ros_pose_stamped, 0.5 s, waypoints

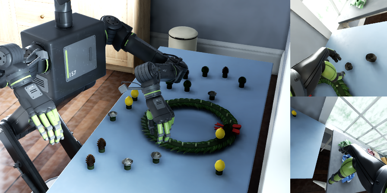R 382 -412 1075, 0 0 -100, 100 0 0, 96, tips 15 -12 123, 21 106 124, 4 106 125, -13 107 122, -28 104 102. L 479 -18 885, 0 0 -100, -93 36 0, 42, tips 15 -18 124, 24 -75 126, 6 -76 125, -10 -40 66, -21 -39 59. Base. Camera 1235 -1046 1775, -54 68 -50, 78 63 2
right_pose: {position: {x: 0.3820, y: -0.4119, z: 1.0750}, orientation: {x: -0.707, y: -0.707, z: 0.001, w: 0.001}}
right_gripper: {position: 0.0960}
right_thumb: {thumb_x: 0.0150, thumb_y: -0.0120, thumb_z: 0.1231}
right_index: {index_x: 0.0211, index_y: 0.1057, index_z: 0.1242}
right_middle: {middle_x: 0.0040, middle_y: 0.1063, middle_z: 0.1253}
right_ring: {ring_x: -0.0125, ring_y: 0.1067, ring_z: 0.1216}
right_little: {little_x: -0.0281, little_y: 0.1044, little_z: 0.1022}
left_pose: {position: {x: 0.4791, y: -0.0183, z: 0.8851}, orientation: {x: -0.567, y: 0.823, z: 0.001, w: 0.002}}
left_gripper: {position: 0.0419}
left_thumb: {thumb_x: 0.0153, thumb_y: -0.0183, thumb_z: 0.1241}
left_index: {index_x: 0.0236, index_y: -0.0749, index_z: 0.1255}
left_middle: {middle_x: 0.0061, middle_y: -0.0755, middle_z: 0.1251}
left_ring: {ring_x: -0.0101, ring_y: -0.0403, ring_z: 0.0661}
left_little: {little_x: -0.0210, little_y: -0.0392, little_z: 0.0594}
base: {forward: 0.0000, left: 0.0000, turn_left: 0.000}

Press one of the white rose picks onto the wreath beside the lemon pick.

right_pose: {position: {x: 0.3821, y: -0.4117, z: 1.0751}, orientation: {x: -0.707, y: -0.707, z: 0.001, w: 0.001}}
left_pose: {position: {x: 0.4775, y: -0.0214, z: 0.8758}, orientation: {x: -0.552, y: 0.834, z: 0.002, w: 0.000}}
left_gripper: {position: 0.0418}
left_thumb: {thumb_x: 0.0154, thumb_y: -0.0177, thumb_z: 0.1240}
left_index: {index_x: 0.0235, index_y: -0.0748, index_z: 0.1255}
left_ring: {ring_x: -0.0102, ring_y: -0.0403, ring_z: 0.0663}
left_little: {little_x: -0.0213, little_y: -0.0392, little_z: 0.0587}
base: {forward: -0.0001, left: 0.0000, turn_left: 0.000}
